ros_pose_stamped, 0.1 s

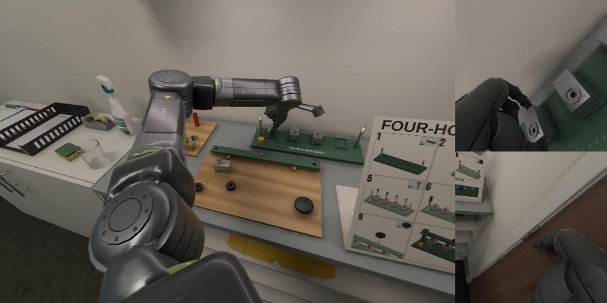R 348 -363 311, 0 0 -100, 100 0 0, 96, tips 15 -12 123, 21 106 124, 4 106 125, -13 107 122, -28 104 102. L 489 564 48, -19 21 -96, -74 -68 0, 32, tips 15 -15 124, 15 -79 126, 6 -45 62, -11 -43 56, -22 -42 51. Base. Head 62 39. Camera 72 76 493, 31 69 -66, 88 -47 -7
right_pose: {position: {x: 0.3479, y: -0.3626, z: 0.3114}, orientation: {x: -0.707, y: -0.707, z: 0.000, w: 0.000}}
right_gripper: {position: 0.0960}
right_thumb: {thumb_x: 0.0150, thumb_y: -0.0120, thumb_z: 0.1231}
right_index: {index_x: 0.0211, index_y: 0.1056, index_z: 0.1242}
right_middle: {middle_x: 0.0039, middle_y: 0.1062, middle_z: 0.1253}
right_ring: {ring_x: -0.0125, ring_y: 0.1067, ring_z: 0.1216}
right_little: {little_x: -0.0282, little_y: 0.1044, little_z: 0.1022}
left_pose: {position: {x: 0.4887, y: 0.5638, z: 0.0479}, orientation: {x: -0.906, y: 0.397, z: 0.133, w: 0.059}}
left_gripper: {position: 0.0321}
left_thumb: {thumb_x: 0.0153, thumb_y: -0.0152, thumb_z: 0.1241}
left_index: {index_x: 0.0147, index_y: -0.0795, index_z: 0.1257}
left_middle: {middle_x: 0.0062, middle_y: -0.0451, middle_z: 0.0624}
left_ring: {ring_x: -0.0105, ring_y: -0.0431, ring_z: 0.0556}
left_little: {little_x: -0.0220, little_y: -0.0420, little_z: 0.0509}
base: {forward: 0.0000, left: 0.0000, turn_left: 0.000}
head: {pan: 1.085, tilt: 0.684}

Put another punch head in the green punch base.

right_pose: {position: {x: 0.3479, y: -0.3624, z: 0.3115}, orientation: {x: -0.707, y: -0.707, z: 0.000, w: 0.000}}
left_pose: {position: {x: 0.4885, y: 0.5640, z: 0.0479}, orientation: {x: -0.906, y: 0.397, z: 0.133, w: 0.059}}
left_gripper: {position: 0.0385}
left_thumb: {thumb_x: 0.0153, thumb_y: -0.0092, thumb_z: 0.1241}
left_index: {index_x: 0.0147, index_y: -0.0855, index_z: 0.1257}
left_middle: {middle_x: 0.0062, middle_y: -0.0441, middle_z: 0.0664}
left_ring: {ring_x: -0.0105, ring_y: -0.0411, ring_z: 0.0596}
left_little: {little_x: -0.0210, little_y: -0.0400, little_z: 0.0529}
base: {forward: 0.0000, left: 0.0001, turn_left: 0.000}
head: {pan: 1.082, tilt: 0.683}
